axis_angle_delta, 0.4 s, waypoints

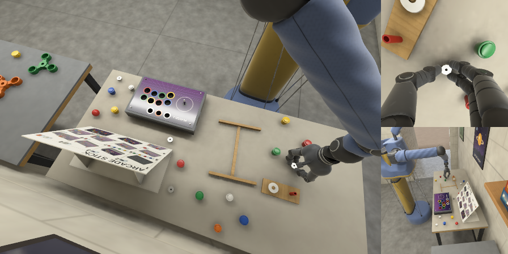R 672 165 23, -1 -1 -100, -81 -59 1, 13, tips 0 -17 175, 15 19 177, -15 17 177. Base. Camera 971 -183 765, -36 -17 -92, -40 92 -1

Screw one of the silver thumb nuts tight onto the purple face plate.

position: -0.7 -1.8 5.4; rotation: 0.02 0.00 1.00 11.1; gripper: 0.0; thumb: 0.0 0.6 -0.2; index: 0.0 -0.7 -0.2; middle: 0.0 -0.4 -0.1
